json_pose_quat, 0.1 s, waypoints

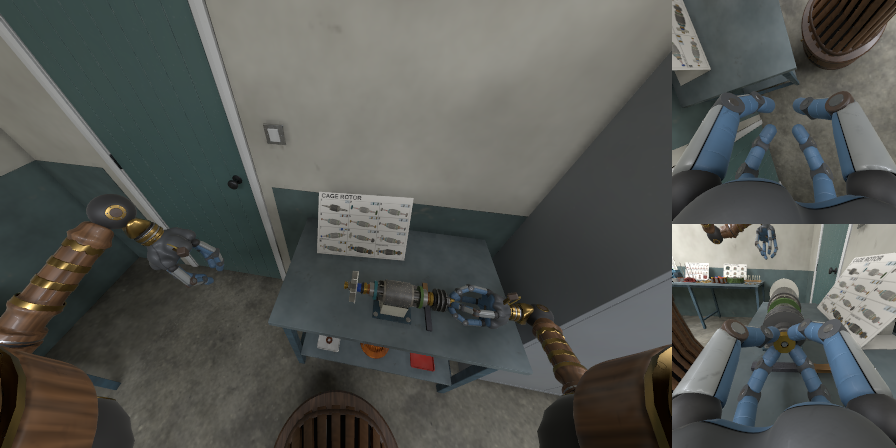R 469 -425 113, 17 99 1, 72 -12 -69, 25, tips 0 -22 177, 23 -2 176, 2 22 177, -22 0 176. L 493 395 287, 0 -43 -90, -96 -25 12, 42, tips 0 31 179, 31 0 179, 0 -31 179, -31 0 179. Base. Head 0 46. Camera 114 1 896, 69 0 -72, 0 -100 0
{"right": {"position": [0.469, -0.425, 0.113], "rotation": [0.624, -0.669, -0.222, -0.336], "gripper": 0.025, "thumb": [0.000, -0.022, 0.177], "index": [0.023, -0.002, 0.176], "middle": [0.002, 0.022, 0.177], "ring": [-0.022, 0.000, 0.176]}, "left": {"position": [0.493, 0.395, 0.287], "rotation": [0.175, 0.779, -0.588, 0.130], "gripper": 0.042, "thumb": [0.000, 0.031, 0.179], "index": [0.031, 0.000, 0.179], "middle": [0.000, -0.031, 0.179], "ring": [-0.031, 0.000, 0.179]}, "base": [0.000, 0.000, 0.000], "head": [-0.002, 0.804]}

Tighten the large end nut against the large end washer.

{"right": {"position": [0.470, -0.426, 0.112], "rotation": [0.668, -0.699, -0.109, -0.231], "gripper": 0.011, "thumb": [0.000, -0.007, 0.169], "index": [0.000, 0.001, 0.163], "middle": [-0.003, 0.000, 0.164], "ring": [-0.001, -0.001, 0.164]}, "left": {"position": [0.493, 0.394, 0.287], "gripper": 0.043, "thumb": [0.000, 0.031, 0.178], "middle": [-0.001, -0.032, 0.179], "ring": [-0.031, 0.000, 0.178]}, "base": [0.000, 0.000, 0.001], "head": [-0.004, 0.807]}
